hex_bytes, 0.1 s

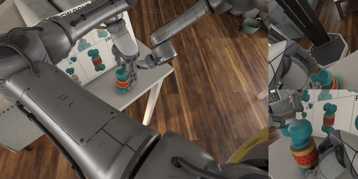R -12 671 455, -37 67 -65, -87 0 50, 11, tips 15 31 134, 17 68 135, 7 48 67, -11 46 60. L -12 539 448, -5 100 6, -69 -8 71, 30, tips 15 -27 134, 26 -72 136, 8 -73 136, -11 -47 60. Base. Camera 691, 5 84 54, 100 -6 0

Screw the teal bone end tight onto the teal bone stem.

800800800800800800FFF8008008008008008008008008008008008007F97FD7F88017FB56D92C7FF81B7FD7FA7DF7FA7FA7DA7FA80080E823800800800
